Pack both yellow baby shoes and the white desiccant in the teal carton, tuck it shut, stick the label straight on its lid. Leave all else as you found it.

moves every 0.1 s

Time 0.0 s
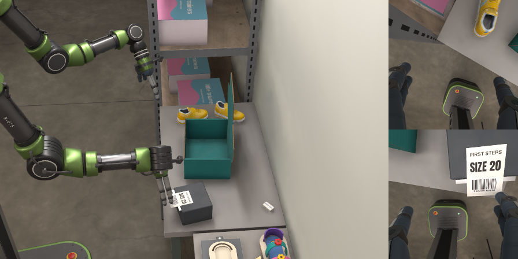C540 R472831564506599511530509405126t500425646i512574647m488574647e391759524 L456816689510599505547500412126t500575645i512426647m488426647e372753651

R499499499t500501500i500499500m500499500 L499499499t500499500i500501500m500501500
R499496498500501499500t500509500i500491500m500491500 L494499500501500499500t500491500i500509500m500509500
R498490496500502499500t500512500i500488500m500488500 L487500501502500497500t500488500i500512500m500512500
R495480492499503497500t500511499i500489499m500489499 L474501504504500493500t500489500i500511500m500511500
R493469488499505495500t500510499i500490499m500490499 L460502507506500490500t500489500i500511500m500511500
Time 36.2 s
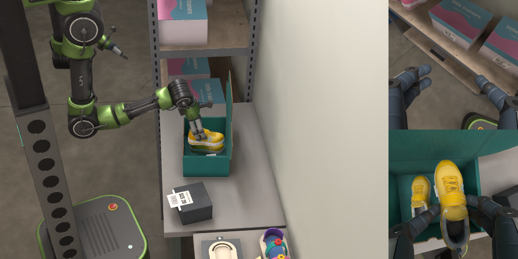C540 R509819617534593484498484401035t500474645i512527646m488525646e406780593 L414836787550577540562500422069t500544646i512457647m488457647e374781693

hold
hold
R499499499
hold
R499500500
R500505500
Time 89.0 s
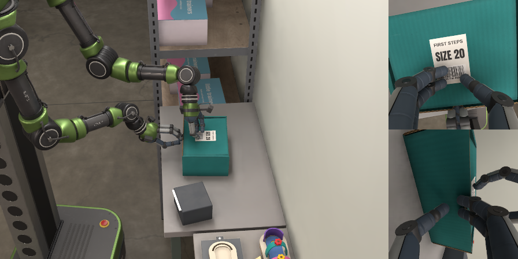C540 R485838631595531498531405499012t500485645i512514647m488514647e374780579 L505828630523597501475507404019t500519646i512483646m488483646e414772670

hold
Lt500500501
hold
hold
R498500500
Lt500499500
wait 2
R497498500500500502500t500495500i500505500m500505500 L498500501501501498500t500504499i500496500m500496500
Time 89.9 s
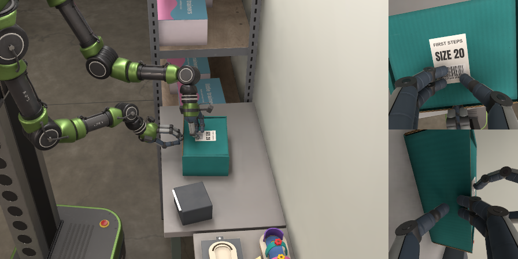C540 R485838631595531498531405499012t500485645i512514647m488514647e374780579 L505828630523597501475507404018t500519646i512483646m488483646e414772670

R494496499500500505500t500487500i500513500m500513500 L498497501501500496500t500514499i500487500m500488500
R489492497500500509500t500480500i500520500m500520500 L497491501500500491500t500522499i500482500m500482500
R484488494500500513500m500517500 L497485502500500487500
R481482488500500515500i500510500 L495480504500500484500t500507500
R480478482500500515500t500496500 L493477506500500483500t500499500m500497500
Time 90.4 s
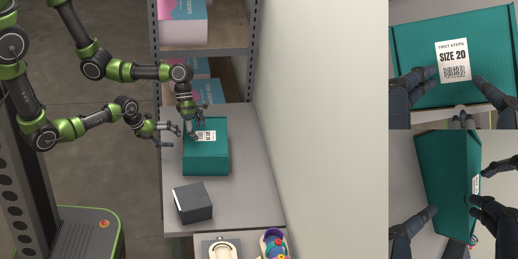C540 R480834629590545498545410499052t500465645i512534647m488534647e371780576 L505824631536593501476510404056t500539645i512466646m488465646e406775672

R482474476500500513500 L491475510500500483500
R484471472500500510500 L490474514500500484500
R487472471500500507500 L487474519500500487500
R490476473 L485475523500500490500
R493482479 L484479524500500493500
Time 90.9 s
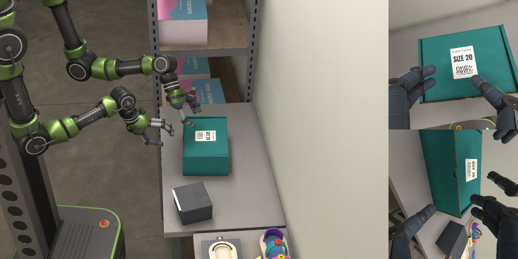C540 R473823618582557499557418499055t500463645i512535647m488536647e365781571 L501812637556583500478515404055t500537645i512465646m488465647e392779676

R495487485 L486483522
R497493492500501500500 L489488518500500498500
R499497496 L492492513
L495496507
L497498503
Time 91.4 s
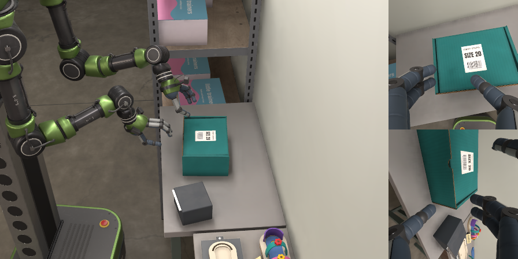C540 R472820614582558499558418499055t500463645i512535647m488536647e363781570 L497807645559581500479516404055t500537645i512465646m488465647e386780679

R499499500
hold
hold
hold
hold
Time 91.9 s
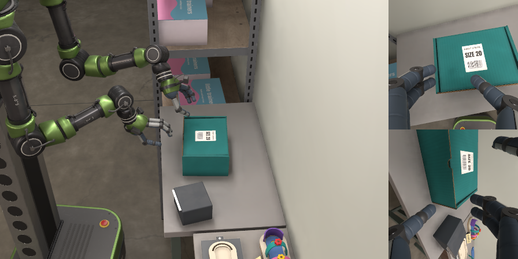C540 R472820614582558499558418499055t500463645i512535647m488536647e363781570 L497807645559581500479516404055t500537645i512465646m488465647e385780679

hold
hold
hold
hold
hold
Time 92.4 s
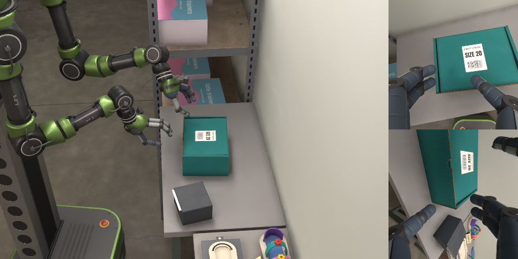C540 R472820614582558499558418499055t500463645i512535647m488536647e363781570 L497807645559581500479516404055t500537645i512465646m488465647e385780679

done
